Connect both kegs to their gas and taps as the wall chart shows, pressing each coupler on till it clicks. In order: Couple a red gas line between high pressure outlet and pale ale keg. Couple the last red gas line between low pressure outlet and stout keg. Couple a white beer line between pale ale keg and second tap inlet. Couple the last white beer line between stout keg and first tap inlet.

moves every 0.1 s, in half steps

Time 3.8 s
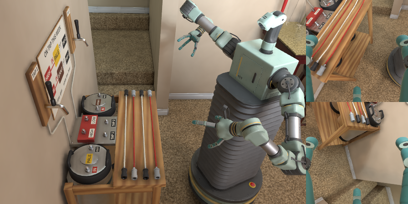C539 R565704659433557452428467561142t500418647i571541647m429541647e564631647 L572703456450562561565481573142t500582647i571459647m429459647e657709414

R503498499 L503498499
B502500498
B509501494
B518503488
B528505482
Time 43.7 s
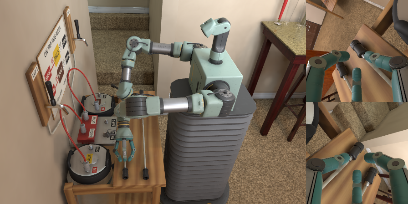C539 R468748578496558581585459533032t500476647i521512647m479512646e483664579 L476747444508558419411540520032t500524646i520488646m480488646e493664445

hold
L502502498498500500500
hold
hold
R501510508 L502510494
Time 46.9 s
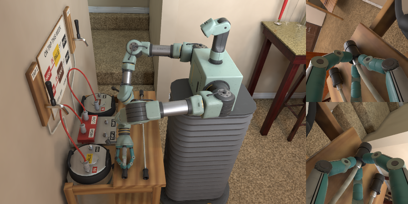C539 R468753583496558582585459533014t500489644i519509645m489509645e483669581 L476753440508558419411541520014t500511645i518492645m490492646e493670443

R499420490477514510500t500513493i479490489m519487487 L490418497519482515500t500482489i476512486m523516482
R495426486469518514500t500512493i480491490m517488488 L488422497526476522500t500486493i481509491m517513488
R495434484465520514500 L486432497530474524500
R493448481465522514500 L484446499532474524500t500486492
R491458479465522516500 L482454501530474524500i481509490
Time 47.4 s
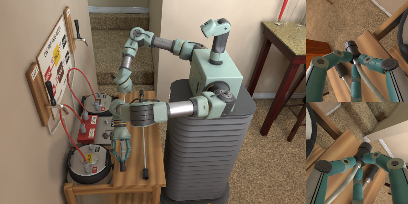C539 R467740579499575566593475529015t500489645i520509645m489508645e487657594 L473739439510574434403522511014t500512646i518492645m489492646e498658429

R492464475465522516500 L482460503530472522500
R492466475465522516500 L480462503530472522500
R492468473465522516500 L482466505532472524500
R492472473465522516500 L482468505530474524500
R492476471465522516500 L481472507530474524500
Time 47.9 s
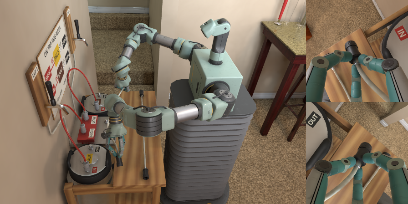C539 R464734573499590544598493517015t500489645i520509645m489508645e491655606 L469732441507589455400504493014t500512645i518492645m489492646e505656415

R492478469465522516500 L479474509530474524500
R492480467463522515500 L477476510532474524500
R490482465463522515500 L477478512532474524500
R491484463463522515500 L477480512532472524500
R491484461465522516500 L477482516530472524500
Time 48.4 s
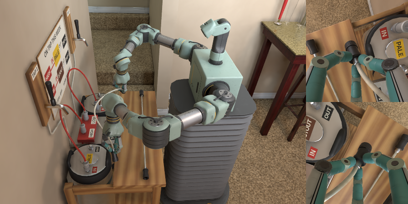C539 R462731565494598519600506500015t500489645i520509645m489508645e496660615 L463728444496597477404490473014t500512645i518492645m489492646e511660406

R489486459465522516500 L475484516530472524500
R489488457465522516500 L474486520530474524500
R487490455463522513500 L472488520532474524500
R487492453463522515500 L472490524532474524500
R486494449463522515500 L468492526532474524500
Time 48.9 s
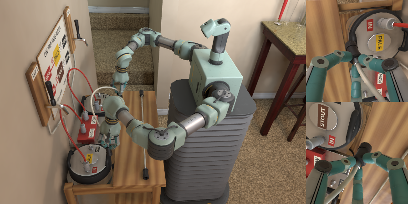C539 R458729554484599494597515481015t500489645i520509645m489508645e499667621 L456726449481598498415483451014t500512645i518492645m489492646e515667399

R484496443465522516500 L466492530532472524500
R480498438465522516500 L461494535532472526500
R477500430465520516500 L457498539530474524500
R470504418471516514500 L446504548525478520500
R461510407477512510500 L434508555519484515500
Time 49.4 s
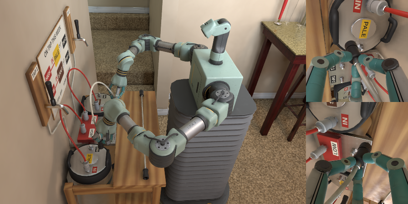C539 R453729538471592474591518463015t500489645i520509645m489508645e498677620 L445726458464592513429482432014t500512645i518492645m489492646e517676398

R453514404 L426514559
R452518412494504502500 L426518553
R457516431 L437516542m518512487
R467514452t500515492i477489488m520486486 L454512529t500484491i478510487m521514485
R482506475t500512493i480491490m517488488 L475506516500500502500t500481489i476512485m523515482
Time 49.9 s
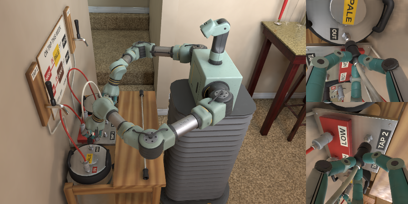C539 R443733522470591471590517460015t500489645i520509645m489508645e491682604 L431729467461591516431483430014t500511645i518492645m489492646e507680411

Lt500486492i481509489m518512487
hold
R504498500500500502500
hold
hold
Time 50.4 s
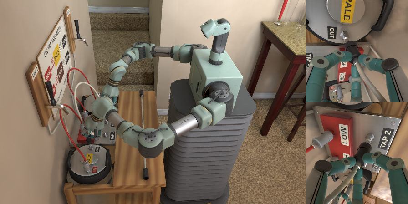C539 R442733522469591471590518460015t500489645i520509645m489508645e490682603 L430730468461591516431482430014t500512645i518492645m489492646e506680412

hold
hold
R502496502
L502496502
hold
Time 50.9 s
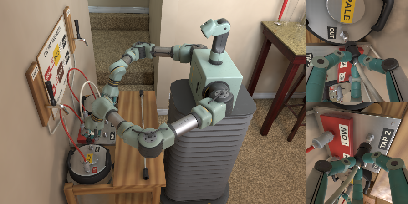C539 R442733522469591471590518460015t500489645i520509645m489508645e490682603 L430730468461591516431482430014t500511645i518492645m489492646e506680412

hold
hold
R504510502494500502500 L502508500502500494500
R504524502488500503500 L502518498505500490500
R506532502 L502526498505500490500
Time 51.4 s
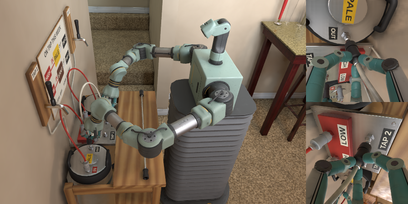C539 R443736522468589467590517459015t500489645i520509645m489508645e491685604 L430732468464592517431486429014t500511645i518492645m489492646e506681413

R502528502494500504500 L502524500
R502524500 L502522500
R504524500 L502522498
R504524500 L502524498
R502522500 L502524500
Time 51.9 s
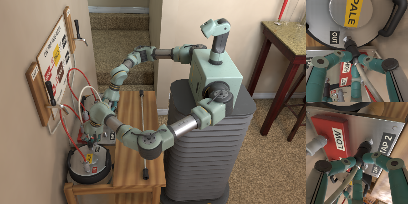C539 R443742522467588466589518459015t500489645i519509645m489508645e493690605 L430737468465592518430487429014t500512645i518492645m489492646e506684413

R502524500 L504524502
R502530500t500515492i478489487m520487486 L502528500t500483491i478510488m521514485
R502532500t500517490i475487485m523486483 L502530500t500481489i476512485m523516482
R502534502t500519489i474486484m526485481 L502534500t500479487i473513483m526517480
R502534502i474487484 L502534500
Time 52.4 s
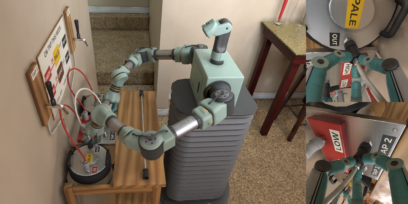C539 R443744522466587465589518459014t500489645i519509645m488508645e493692605 L430740468464592518431486429014t500512645i517492645m489492646e506686414

R500524502m525485481 L502528500
R500516502 L502514500
R500504500 L502504500
R502496500 L502496500
R502490500 L502488500
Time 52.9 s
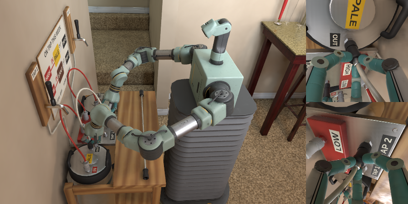C539 R443744522467588466589517459014t500489644i519509645m489508645e493692605 L430740468465592518430487429014t500511645i517492645m489492646e506686414

R502488500
hold
L504488502
hold
hold
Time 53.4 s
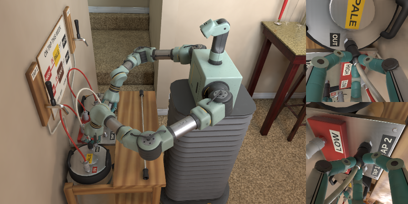C539 R442744522468588466589517459014t500489644i519509645m489508645e493691605 L430739468466592517430487429013t500511645i518492645m490492646e506685413

hold
hold
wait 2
R504492500 L504492500m525517480
R504494500t500512493i478489488m518487487 L504494500500500500500t500486492i478510488m519513486
Rt500499498i490496496m504495496 L504492500t500499497i491503496m504505495
